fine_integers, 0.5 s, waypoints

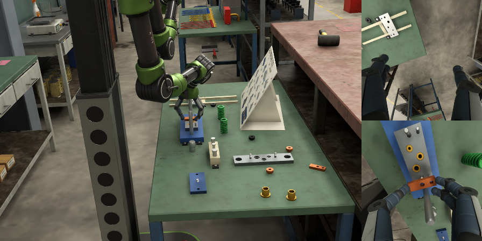R 218 141 90, 2 0 -100, 98 -18 2, 47, tips 0 -33 145, 12 35 147, -12 27 146. L 100 619 365, -6 15 -99, -91 39 12, 126, tips 0 75 145, 12 -74 147, -12 -74 147. Base. Camera 249 -1501 822, -4 91 -41, 100 1 -6
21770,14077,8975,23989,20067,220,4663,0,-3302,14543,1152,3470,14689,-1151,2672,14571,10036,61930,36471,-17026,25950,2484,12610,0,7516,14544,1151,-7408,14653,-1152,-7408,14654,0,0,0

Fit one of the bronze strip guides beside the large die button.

21742,14299,8107,24007,19874,-124,3192,0,-2813,14448,1152,2726,14592,-1151,2762,14570,10040,61934,36470,-17022,25943,2497,12610,0,7519,14542,1152,-7410,14652,-1152,-7410,14652,-9,7,2
